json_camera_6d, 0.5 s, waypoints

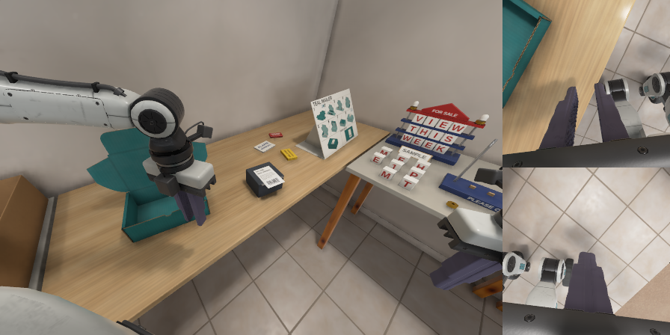R 368 217 324, 0 79 61, 93 22 -28, 0. L -138 122 413, 0 79 62, 93 22 -29, 25. Base. Camera 511, 0 -79 -61
{"right": {"position": [0.368, 0.217, 0.324], "rotation": [0.355, -0.572, 0.739, 0.935, 0.219, -0.279], "gripper": 0.000}, "left": {"position": [-0.138, 0.122, 0.413], "rotation": [0.363, -0.573, 0.734, 0.932, 0.223, -0.287], "gripper": 0.025}, "base": [0.000, 0.000, 0.000]}

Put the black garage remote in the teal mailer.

{"right": {"position": [0.369, 0.217, 0.324], "rotation": [0.355, -0.571, 0.741, 0.935, 0.220, -0.279], "gripper": 0.000}, "left": {"position": [-0.138, 0.122, 0.413], "rotation": [0.358, -0.576, 0.735, 0.934, 0.219, -0.283], "gripper": 0.025}, "base": [0.141, -0.009, -0.120]}
